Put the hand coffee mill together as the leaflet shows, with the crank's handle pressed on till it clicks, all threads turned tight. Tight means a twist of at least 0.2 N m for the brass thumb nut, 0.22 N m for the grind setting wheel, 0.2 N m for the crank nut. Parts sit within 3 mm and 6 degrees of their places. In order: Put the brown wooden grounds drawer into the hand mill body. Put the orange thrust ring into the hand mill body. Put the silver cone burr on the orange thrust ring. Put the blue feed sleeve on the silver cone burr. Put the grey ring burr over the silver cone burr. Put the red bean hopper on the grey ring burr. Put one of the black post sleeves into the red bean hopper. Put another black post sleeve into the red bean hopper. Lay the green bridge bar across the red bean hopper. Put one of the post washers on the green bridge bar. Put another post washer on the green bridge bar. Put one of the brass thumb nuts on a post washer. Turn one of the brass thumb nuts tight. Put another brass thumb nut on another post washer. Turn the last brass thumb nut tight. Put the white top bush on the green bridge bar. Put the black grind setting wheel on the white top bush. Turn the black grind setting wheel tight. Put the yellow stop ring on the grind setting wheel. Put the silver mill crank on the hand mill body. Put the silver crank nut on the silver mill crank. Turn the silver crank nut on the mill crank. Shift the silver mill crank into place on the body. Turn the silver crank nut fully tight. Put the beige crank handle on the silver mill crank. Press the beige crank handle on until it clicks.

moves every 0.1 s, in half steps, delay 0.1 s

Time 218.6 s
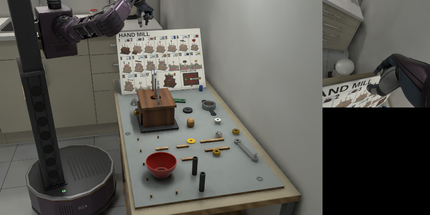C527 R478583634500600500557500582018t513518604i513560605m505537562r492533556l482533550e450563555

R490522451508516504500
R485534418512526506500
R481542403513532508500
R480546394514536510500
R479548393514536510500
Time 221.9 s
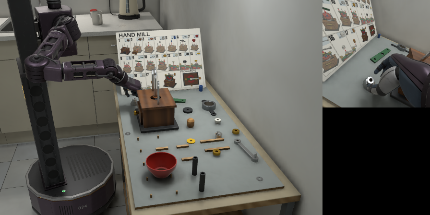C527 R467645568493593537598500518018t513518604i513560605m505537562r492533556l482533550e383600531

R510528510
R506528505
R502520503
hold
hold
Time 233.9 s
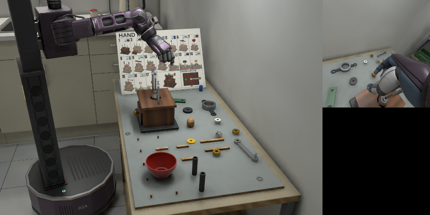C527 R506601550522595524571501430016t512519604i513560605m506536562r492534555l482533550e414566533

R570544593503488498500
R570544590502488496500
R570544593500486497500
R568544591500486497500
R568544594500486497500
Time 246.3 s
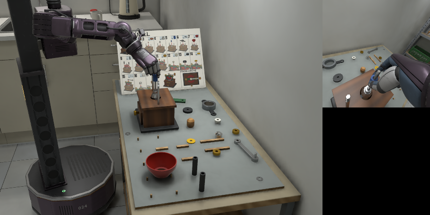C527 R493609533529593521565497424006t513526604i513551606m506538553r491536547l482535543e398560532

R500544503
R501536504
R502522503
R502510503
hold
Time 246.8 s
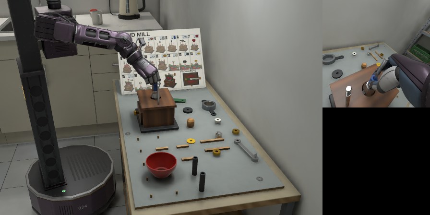C527 R493617533529593521565497424006t513526604i513551605m506538553r491536547l482535543e399562531

hold
Rt501507498i501494498
Rt500502499i500498499
Rt500499500i500501500
Rt500497500i499503500
Rt501495500i500505500
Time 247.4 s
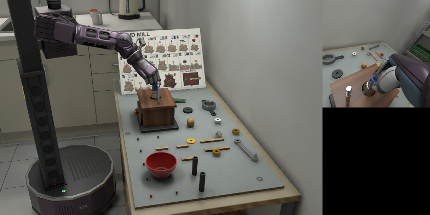C527 R493617533530593521565497424008t512525604i513552605m506538553r491536547l482535543e399563531

Rt501494500i500507500m500500502r500500501l500499503
Rt500497500i500505500m500499506r500498505
Rm499499507r500499504l500498505
Rm499499506l500500503
Rm500500504r500500502l500500502
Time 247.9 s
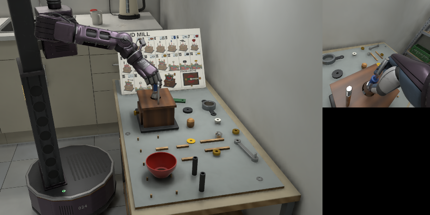C527 R493617533529593521565497424015t513520604i513559605m505536559r492534551l482533547e399563531

Rm500500502l501500501
Rr500500502l501500501
Rm500500501r500500502l500500501
Rl500500501
R500484503
R500458503r500500501
R500424503l501500501
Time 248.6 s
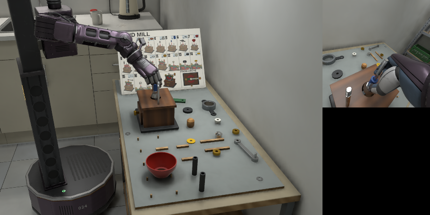C527 R493616533530593521565497424015t513520604i513559605m505536562r492534554l482533549e399562531

R500396503
R515402504500502500500t500488500i500512500r500499501
R542438507500508500500t500477500i500522500
R574488512500512500500
R598530515500516500500
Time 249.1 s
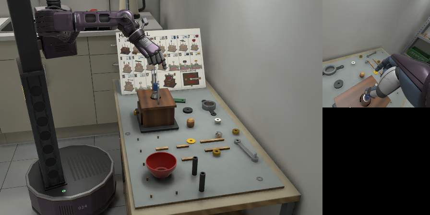C527 R497597534530593520563497422038t513505605i512575606m505536562r492534556l482533550e400558533

R609556519500518500500
R611564520500520500500t500499500
R608566522502520499500
R603570526502522499500
R597576535502524499500
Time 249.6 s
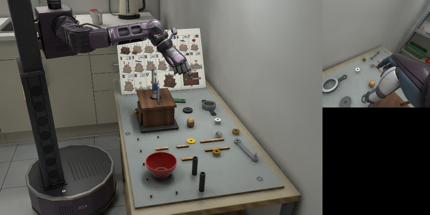C527 R523610538532593517551499414049t513497604i513581606m505536562r492533556l482533550e427574536

R590580545499526498500
R579584557499526498500
R568584567499526498500e579562589
R559588571499526498500
R554586570499526498500
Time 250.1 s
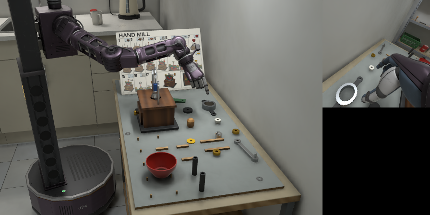C527 R542630550535593512531500405049t513497604i513581606m505536562r492533556l482533550e450598555

R539578556500520497500
R524564534500512497500
R508542511499506498500
R500520503
hold
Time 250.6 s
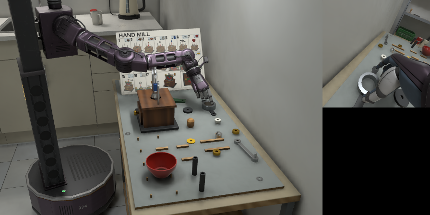C527 R549646559536593508519500402049t513497604i513581606m505536562r492533556l482533550e460606572

hold
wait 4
R494496499
hold
hold
hold
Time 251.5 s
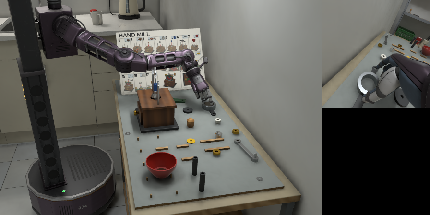C527 R549646558537593507519500402049t513497604i513581606m505536562r492533556l482533550e460606571

R504510502
R511522502
R508530501
R504526502
R497516500
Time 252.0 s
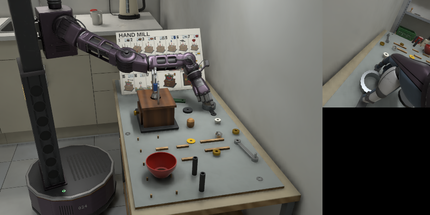C527 R551651559536593507519500402049t513497604i513581606m505536562r492533556l482533550e461607575

hold
hold
Rt500505500i500496500
hold
Rt500505500i500496500
Rt500499500i500496500
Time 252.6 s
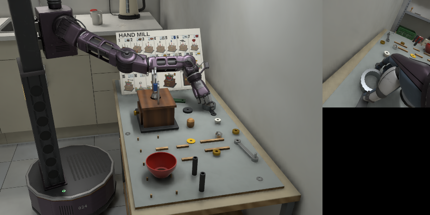C527 R551652559537593507519500402043t513501604i513577606m505536562r492533556l482533550e461608575

Rt500499500i500496500
Ri500496500
Ri500496500
Ri500496500
Ri500496500
Rt500502500i500499500
Rt500510501i500492500m500500499r500500499l500500499
Rt500518500i501484498m500500497r500500497l500500498
Rt501522499i502479496
Rm500500497l500500498
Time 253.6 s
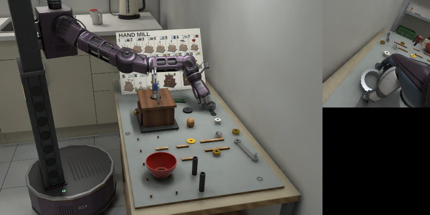C527 R551652558537593507519500402038t513502605i513570606m505536561r492533555l482533549e461608575

R497498502t501523498i502478496m500500497r500500498l501500498
Rr500500498
Rm500500497r500500498l500500498
Rr500500498l500500498
R498490501
R498480501m500500498r500500498l500500498
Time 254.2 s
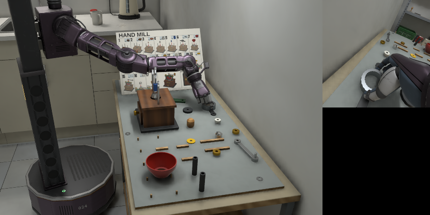C527 R551652559536593507519500402037t513503605i513569605m506536556r492533550l482533545e461608575

R498470501
R496466501
R496470501m500501499r500501499l500501499
hold
hold
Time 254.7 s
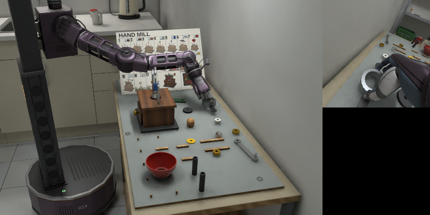C527 R551647559537593507519500402037t513503605i513569605m506537554r492534548l482534543e461606574

hold
Rm500501499r500501499l500501499
R496486501e500486497
R496470501e500472497
R497452500e500458497
R497444502r499501500e502456499
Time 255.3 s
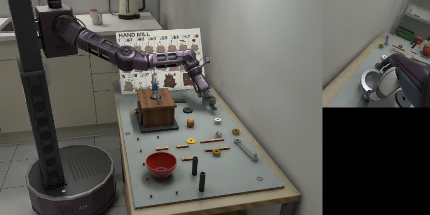C527 R551645558536593507519500402038t513503605i513569605m505538553r492535547l482535542e461604573

R497446502e500456500
R497448502e500454500
R496452501e500454500
R496452501e500456500
R496454501e501456502
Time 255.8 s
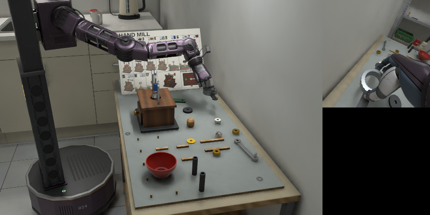C527 R551633559537593507519500402038t513503605i513569605m505538552r491536547l482535542e461593573

R497462502e501456504
R497476502e501472504
Re500490503
hold
R497496500
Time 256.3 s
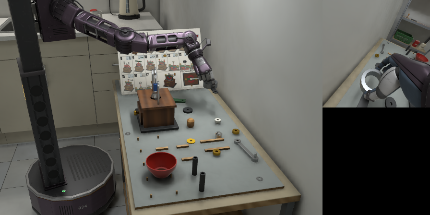C527 R551627559536593507519500402038t513503605i513569605m505538552r491536547l482535542e461586574

hold
hold
R495480482
R491462460
R483442437
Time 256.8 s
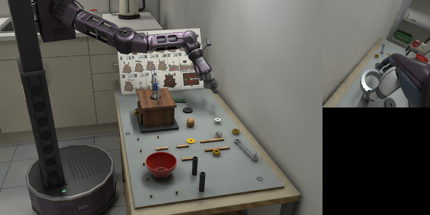C527 R551625557536593507519500402038t513503605i513569605m505538552r491536547l482535542e461585573

R473430426
R461422423
R447422427
R431426439
R417428451e427450409
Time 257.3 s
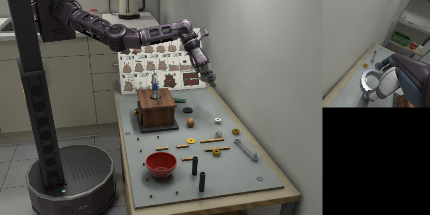C527 R543610539537593507519500402038t513503605i513569605m505538552r491536547l482535542e455579561

R406434466t502522498e416426407
R396442477500502500500e406416417
R390450489e404414428
R388456497e401414445
R389460502e402408461
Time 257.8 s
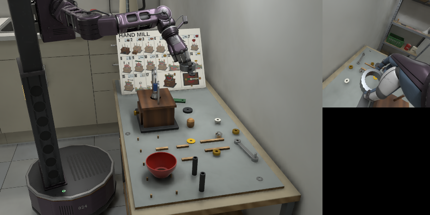C527 R520596532538592506519499402038t513503604i513569605m505538552r491536547l482535542e435563540

R386460501e400398475
R387462503502502503500e402384492
R397468503e411386508
R429492503e443424513
R463516503
